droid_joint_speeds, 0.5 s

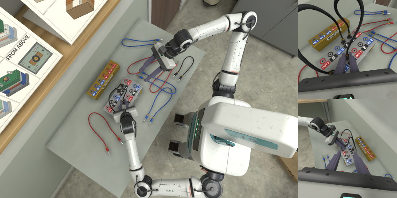R joints -4 124 29 116 -46 49 -4, 467 -206 317, 54 46 -71, 64 -77 -1, 50. L joints 78 20 -74 88 -108 58 7, 580 -80 95, 36 -59 -72, -85 -53 0, 13. Torso joints 323. Base. Camera 372 87 1085, 6 -22 -97, -97 -23 0

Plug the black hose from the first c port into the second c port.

[0.00, 0.00, 0.00, 0.01, -0.01, 0.00, 0.00, 0.61, 0.01, 0.00, 0.00, 0.00, 0.00, 0.01, 0.00, 1.00, 0.002, 0.000, 0.000, 0.000]
